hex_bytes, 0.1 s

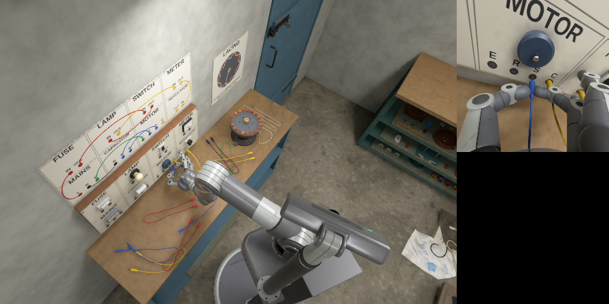R -190 1443 780, -66 33 67, 57 -34 74, 5, tips 0 -17 158, 30 94 177, 0 12 161, -30 94 177. Base. Camera 2381, 6 85 53, 100 -7 0

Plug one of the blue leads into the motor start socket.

8107FE7FC80B8D3802FFF8008137F38008008008007E07E6800800800800800800
